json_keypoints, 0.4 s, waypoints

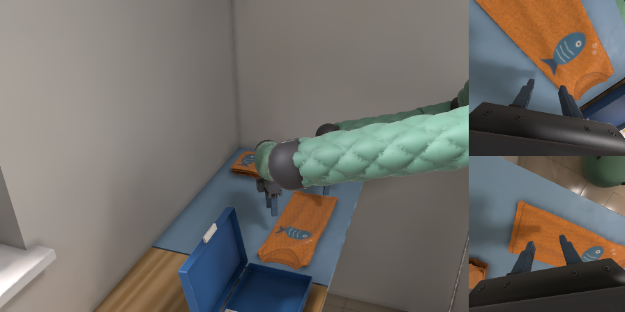R 555 -473 105, 6 -1 -100, -45 89 -4, 49. L 713 -307 104, -5 4 -100, -46 89 6, 49. Base. Camera 448 1051 1008, 25 -86 -45, -97 -25 -5
{"right": {"points": [548.3, -471.8, 225.1, 571.1, -503.7, 106.6, 539.8, -442.5, 104.1]}, "left": {"points": [719.5, -311.7, 224.0, 697.7, -276.7, 106.2, 729.1, -337.6, 102.3]}, "base": [0.0, 0.0, 0.000]}

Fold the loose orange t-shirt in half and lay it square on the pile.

{"right": {"points": [541.2, -381.6, 206.8, 550.4, -418.6, 87.4, 548.5, -346.8, 86.7]}, "left": {"points": [703.1, -356.2, 205.5, 693.4, -318.2, 86.6, 695.5, -389.8, 85.1]}, "base": [0.1, -0.1, 0.000]}
